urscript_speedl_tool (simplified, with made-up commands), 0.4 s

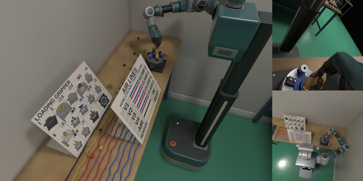R 146 711 1109, -1 100 -2, 50 -2 -87, 7, tips 15 31 124, 15 61 125, 7 45 62, -10 43 56, -22 42 51. Base. Camera 884, 0 73 68, 100 0 0

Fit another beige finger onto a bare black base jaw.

speedl(in_tool([0.064, -0.001, 0.044, 0.01, 0.00, -0.37]), a=5)
rq_move(255)
set_thumb([0.000, 0.000, 0.000])
set_index([0.000, 0.000, 0.000])
set_middle([0.000, 0.000, 0.000])
set_ring([0.000, 0.000, 0.000])
set_little([0.000, 0.000, 0.000])
set_base([0.000, 0.000, 0.000])
